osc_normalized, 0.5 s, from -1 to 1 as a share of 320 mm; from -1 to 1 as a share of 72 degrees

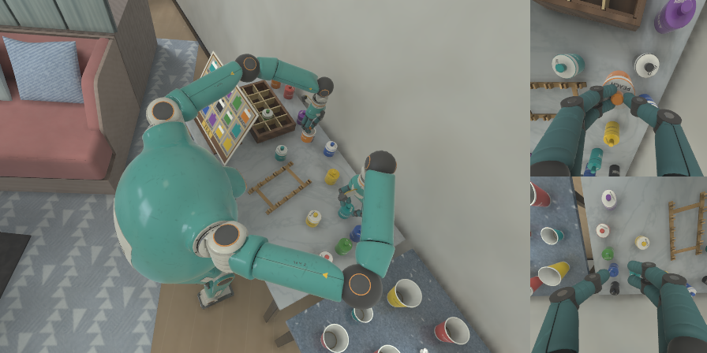R 440 -264 1108, -1 -1 -100, 0 100 -1, 25, tips 0 -21 145, 12 20 147, -12 20 147. L 614 171 932, -1 1 -100, 99 14 -1, 8, tips 0 14 145, 12 -10 147, -12 -12 146. Base. Camera -72 -479 1970, 32 42 -85, 87 -48 9

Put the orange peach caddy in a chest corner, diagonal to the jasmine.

[0.000, 0.000, 0.000, 0.000, 0.000, 0.000, 0.61, 0.000, 0.000, 0.000, 0.000, 0.000, 0.000, 0.000, 0.000, 0.000, -0.035, 0.225, 0.042, 0.001, 0.000, 0.678, 1.00, 0.000, 0.000, 0.000, 0.000, 0.000, 0.000, 0.000, 0.000, 0.000, 0.000, 0.000, 0.000]
